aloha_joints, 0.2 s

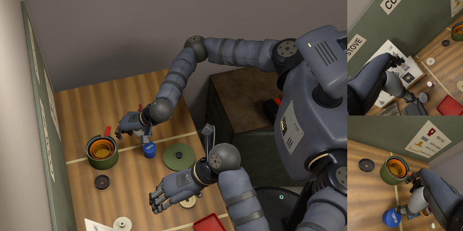R joints 68 35 -75 102 35 -94 85, 591 -160 96, 1 -1 -100, 91 -41 1, 45, tips 15 6 124, 15 87 125, 6 43 74, -10 40 66, -21 39 60. L joints 100 52 -69 122 76 -98 66, 480 185 329, 0 0 -100, -100 0 0, 96, tips 15 12 123, 21 -106 124, 4 -106 125, -13 -107 122, -28 -104 102. Torso joints 703. Base. Camera 561 717 1425, -8 -58 -81, -99 12 1
[1.744, 0.905, -1.201, 2.126, 1.321, -1.709, 1.151, 1.00, 0.015, 0.012, 0.123, 0.021, -0.106, 0.124, 0.004, -0.106, 0.125, -0.013, -0.107, 0.122, -0.028, -0.104, 0.102, 1.189, 0.608, -1.301, 1.780, 0.615, -1.635, 1.479, 0.47, 0.015, 0.006, 0.124, 0.015, 0.087, 0.125, 0.006, 0.043, 0.074, -0.010, 0.040, 0.066, -0.021, 0.039, 0.060, 0.703, 0.000, 0.000, 0.000]

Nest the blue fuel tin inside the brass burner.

[1.743, 0.905, -1.202, 2.126, 1.320, -1.709, 1.151, 1.00, 0.015, 0.012, 0.123, 0.021, -0.106, 0.124, 0.004, -0.106, 0.125, -0.013, -0.107, 0.122, -0.028, -0.104, 0.102, 1.140, 0.650, -1.321, 1.914, 0.590, -1.685, 1.558, 0.47, 0.015, 0.006, 0.124, 0.015, 0.088, 0.125, 0.006, 0.043, 0.074, -0.010, 0.040, 0.066, -0.021, 0.039, 0.060, 0.703, 0.000, 0.000, 0.000]
